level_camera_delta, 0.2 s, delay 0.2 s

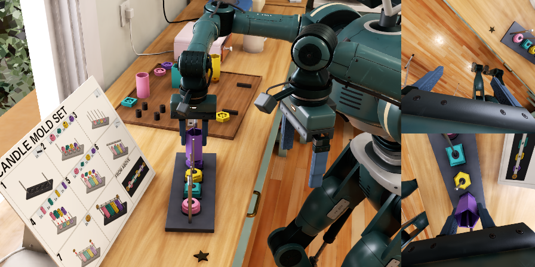R -16 691 1120, 0 100 0, -100 0 4, 42. L 175 502 747, 0 100 0, -25 0 97, 110. Base. Camera 786, 0 51 86, 100 0 0

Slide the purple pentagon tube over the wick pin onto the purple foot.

R501504501499501499489 L500500500
